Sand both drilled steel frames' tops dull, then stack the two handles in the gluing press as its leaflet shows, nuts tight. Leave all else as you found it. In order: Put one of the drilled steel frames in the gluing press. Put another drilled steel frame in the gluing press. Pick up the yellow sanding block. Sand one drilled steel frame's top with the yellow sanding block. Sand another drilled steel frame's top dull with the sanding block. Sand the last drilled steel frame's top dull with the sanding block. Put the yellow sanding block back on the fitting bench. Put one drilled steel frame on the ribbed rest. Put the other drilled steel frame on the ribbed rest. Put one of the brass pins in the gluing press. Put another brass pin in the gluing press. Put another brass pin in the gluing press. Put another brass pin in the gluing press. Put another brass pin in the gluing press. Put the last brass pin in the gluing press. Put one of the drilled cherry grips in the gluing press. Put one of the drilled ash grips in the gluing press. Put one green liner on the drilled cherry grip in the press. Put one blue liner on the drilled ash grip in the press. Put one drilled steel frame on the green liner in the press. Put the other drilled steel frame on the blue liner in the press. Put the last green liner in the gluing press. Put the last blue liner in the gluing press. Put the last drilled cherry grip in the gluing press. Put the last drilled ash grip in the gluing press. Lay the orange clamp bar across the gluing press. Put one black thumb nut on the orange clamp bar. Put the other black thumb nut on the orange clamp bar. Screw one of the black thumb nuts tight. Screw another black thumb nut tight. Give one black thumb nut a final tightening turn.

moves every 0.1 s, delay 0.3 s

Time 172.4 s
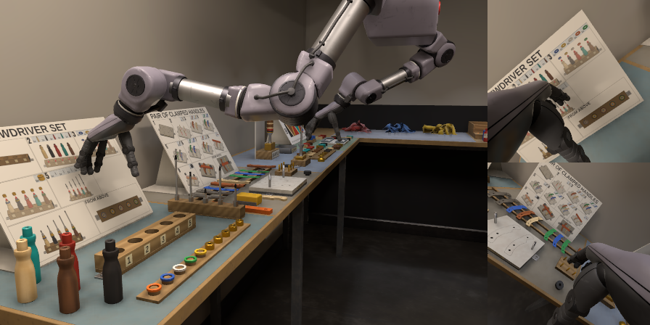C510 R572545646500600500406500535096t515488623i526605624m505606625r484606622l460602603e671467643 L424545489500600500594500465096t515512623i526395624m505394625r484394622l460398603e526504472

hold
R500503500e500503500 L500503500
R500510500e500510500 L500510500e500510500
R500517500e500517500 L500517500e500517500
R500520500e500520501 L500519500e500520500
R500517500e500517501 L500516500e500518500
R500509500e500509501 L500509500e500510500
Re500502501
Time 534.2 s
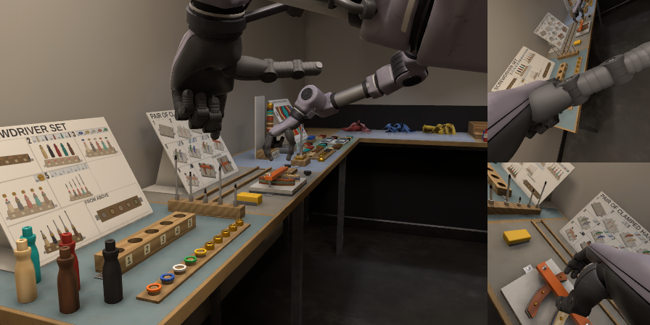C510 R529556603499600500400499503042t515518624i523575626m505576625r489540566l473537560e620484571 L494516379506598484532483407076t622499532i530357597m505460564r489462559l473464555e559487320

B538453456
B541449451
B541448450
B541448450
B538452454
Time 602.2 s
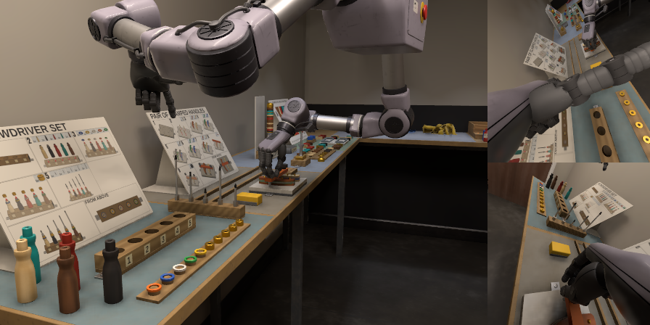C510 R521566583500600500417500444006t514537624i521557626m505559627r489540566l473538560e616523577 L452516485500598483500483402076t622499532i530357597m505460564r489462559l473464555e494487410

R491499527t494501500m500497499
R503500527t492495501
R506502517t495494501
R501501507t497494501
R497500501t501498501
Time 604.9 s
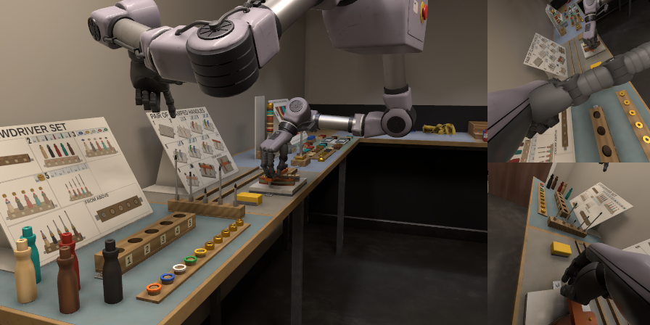C510 R522566583500600500417500444005t515537624i521557625m505559626r489540566l473538560e616523577 L452516485500598483500483402076t622499532i530357597m505460564r489462559l473464555e494487410

R492499526t494498500m500497499
R505501527t495494501
R514501524t496493502
R515500520t498494502
R508496514t501499501
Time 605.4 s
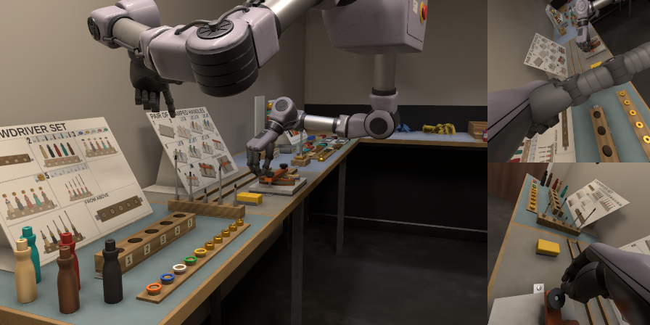C510 R512565588500600500417500444000t516542623i521557625m505557626r489540566l473538560e605524580 L452516485500598483500483402076t622499532i530357597m505460564r489462559l473464555e493487410

R502492507t502501500
R499488503t502502499
R500487501
R500490500
hold
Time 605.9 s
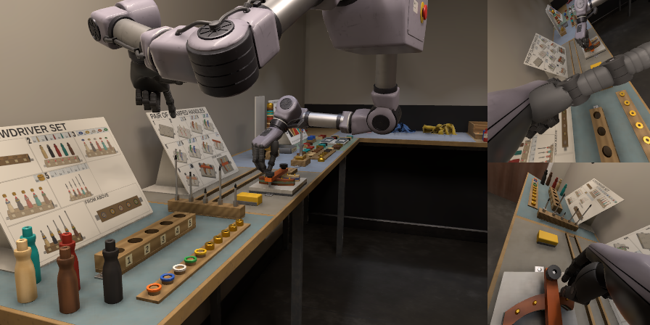C510 R517564597500600500417500444005t514536625i521557625m505556626r489540566l473538560e610521588 L452516485500599483500483401076t622499532i530357597m505460564r489462559l473464555e494487410

hold
hold
R500494498500497500500t500496500i500504500m500504500
R501488496500493500500t500493500i501507500m500507500
R501489495500488501500t500490500i501510500m500510500
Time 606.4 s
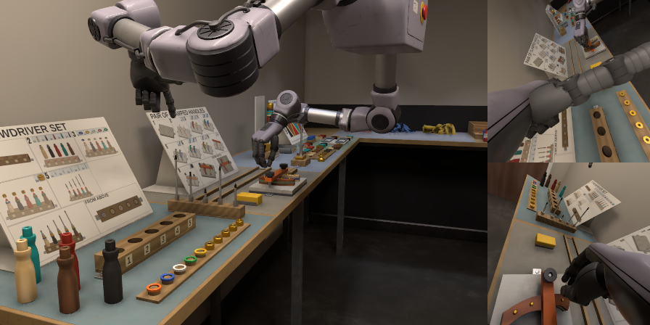C510 R517560597500600500417500444004t515537624i521557625m505556626r489540566l473538560e610521590 L452516485500598483500483402076t622499532i530357597m505460564r489462559l473464555e493487410

R502495494500485500500t500489500i501511500m500511500
R502500493500483500500t500490500i501510500m500510500
R502500493500482500500
R502500493500482500500
R502500493499482499500
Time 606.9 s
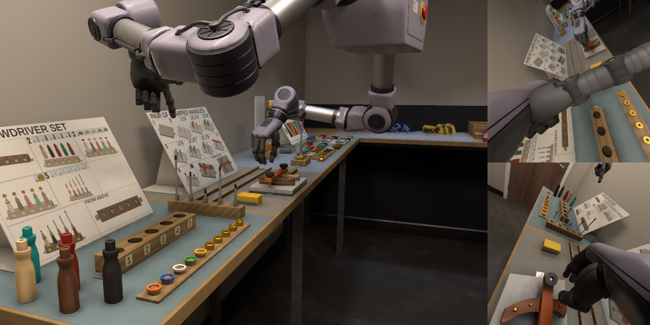C510 R518557595500600500429500430027t515526624i522568625m505568625r489540566l473538560e607521590 L452516485500598483500483402076t622499532i530357597m505460564r489462559l473464555e493487410

R502500493499482499500
R502501494500482500500
R501502495500483500500
R501503495500484499500
R501510495500490499500
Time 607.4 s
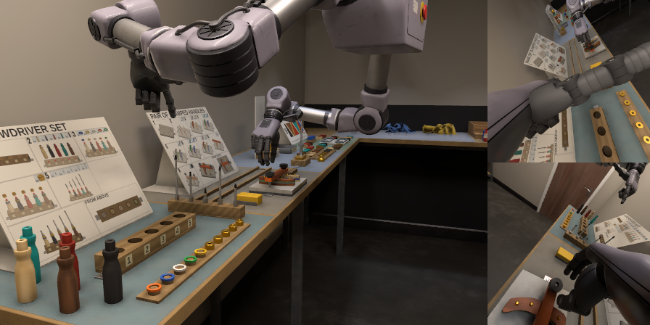C510 R519557591500600500455500411037t515521624i523573625m505573625r489540566l473538560e600522589 L452516485500598483500483402076t622499532i530357597m505460564r489462559l473464555e493487410

R502517495500496500500
R502514497500499500500
R500505499
hold
hold
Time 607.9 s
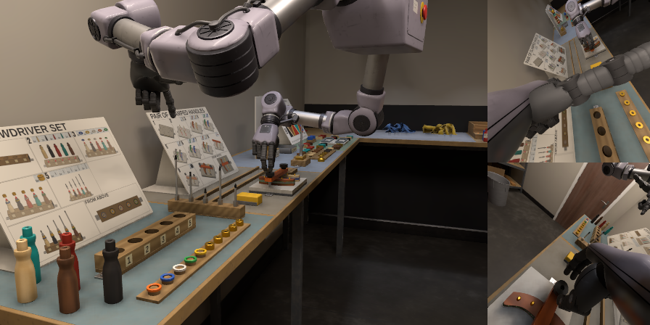C510 R520562589500600500472500404037t515521624i523573625m505573625r489540566l473538560e595523586 L452516485500598483500483402076t622499532i530357597m505460564r489462559l473464555e493487410

R500504500
R500508500
R500510500
R500509500
hold
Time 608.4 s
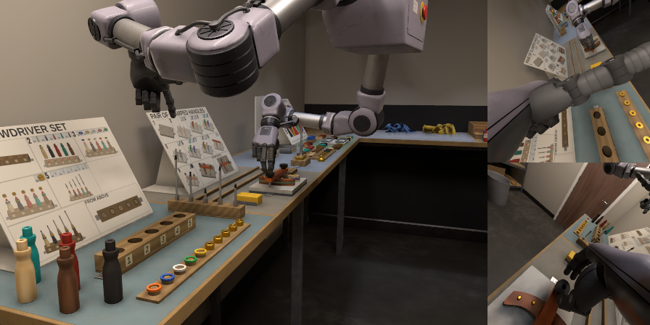C510 R520563589500600500472500404037t515521624i523573625m505573625r489540566l473538560e595523586 L452516485500599483500483401076t622499532i530357597m505460564r489462559l473464555e493487410

hold
hold
Rt500504500i500496500m500496500
Rt500505500i500495500m500495500
Ri500495500m500495500
Rt500504500i500495500m500494500
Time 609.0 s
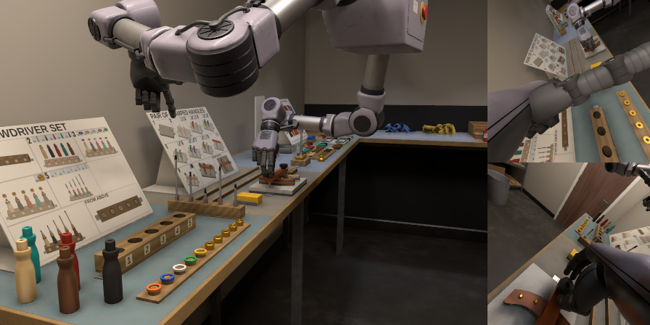C510 R520566589500600500472500404036t515521624i523573625m505573625r489540566l473538560e595523585 L452516485500598483500483402076t622499532i530357597m505460564r489462559l473464555e493487410

Rt500499500i500495500m500495500
Ri500495500m500494500
R500501500t501501500i500499500m500499499
Rt502517496i500494498m500493497r500500499l500500499
Rt503531490i499487496m500487494r500500497l500500497
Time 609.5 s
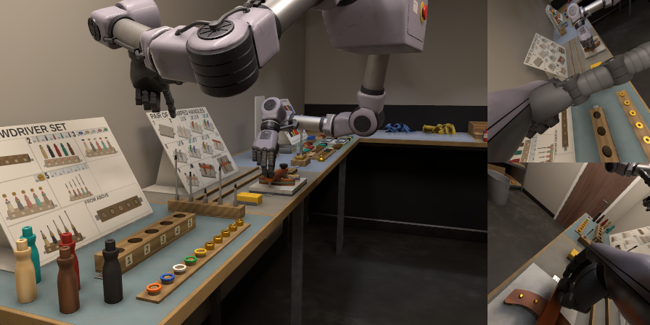C510 R520566589500600500472500404026t514524624i522566626m505565626r489540566l473538560e595523585 L452516485500598483500483402076t622499532i530357597m505460564r489462559l473464555e493487410

Rt504539483i498481493m500482491
R500500500500510500500m500482491r500500497
R500500499500529500500i498480492m500481491r500500497l500500498
R500500499500543500500l500500498
R499500500500549500500t507537484r500500497l500500498
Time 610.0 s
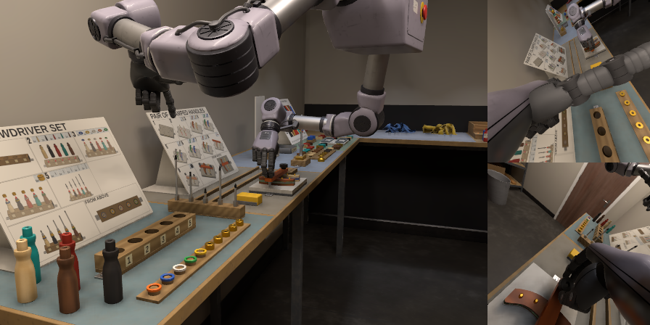C510 R520566589500600500471500404021t514528624i522564625m505564625r489540563l473538557e595523585 L452516485500599483500483401076t622499532i530357597m505460564r489462559l473464555e493487410

R499499500500539501500r500501497l500500498
R499499500500520501500
Rr500501498l500501498
hold
hold
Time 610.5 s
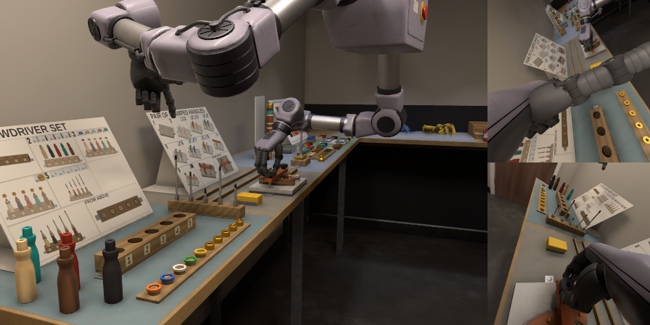C510 R520566589500600500418500443021t512528624i522564625m505564625r488541558l473538554e611523582 L452516485500599483500483401076t622499532i530357597m505460564r489462559l473464555e494487410

R499500501500519500500t509538483r500501499l500501498
R499500501500539500500
R499500500501548500500
R499499501501546501500
R499499503501530501500
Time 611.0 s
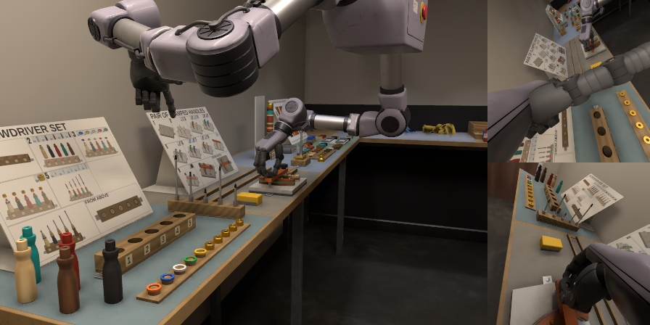C510 R519566589501600500409500459021t513528624i522564625m505564625r488542557l472539552e614523580 L452516485500598483500483402076t622499532i530357597m505460564r489462559l473464555e493487410

R499499503500514501500t514538483i499483494m500479491r500501499l500501500
hold
R500499502
Rt512529489i499486495m500485493
Rt504511498i500495499m500495498
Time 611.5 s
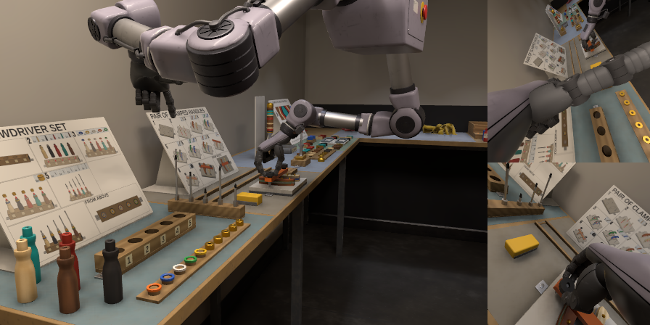C510 R519566589499600499401499510021t508528624i522563625m505564625r488543556l472540551e621522570 L452516485500598483500483402076t622499532i530357597m505460564r489462559l473464555e494487410

Rt499500500i500500499m500501500
Rt499500500i500500499
Rt500500499i500500499m500501500
Rt500500499i500501500m500501500
Rt500498499i500502500m500503499
Rt503494500i501507500m500506499r500498503l500499502
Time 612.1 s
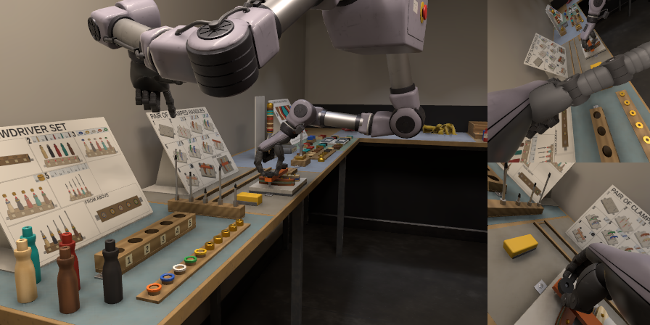C510 R519566589499600500401499510025t508525624i522565625m505565626r488543555l472540551e622522570 L452516485500598483500483402076t622499532i530357597m505460564r489462559l473464555e493487410

Rt505494501i501508501m500507500r500499505l500499504
Rt505497501i500505500r500499505l500499504
R500498500i500501500r500499506l500499505
R501485502t502501500r500499505l500499504
R502473505500499499500r500499504l500499503
R503476509500492499500t501501500r500499503l500499502
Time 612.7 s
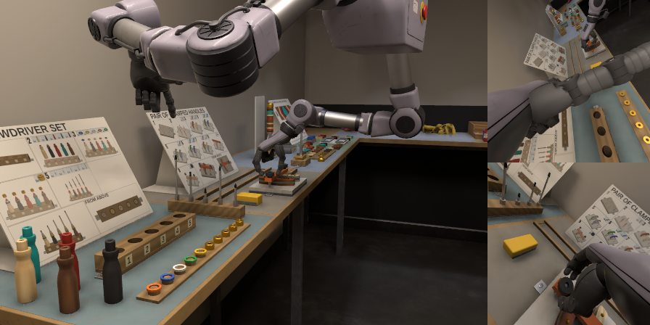C510 R519566589499600500401499511038t512519624i523573625m505573625r488542560l472539554e622522570 L452516485500598483500483402076t622499532i530357597m505460564r489462559l473464555e493487410

R505487511500485500500
R506495514500481500500
R507498516500481500500
R507500517500481500500
R508500518500481500500
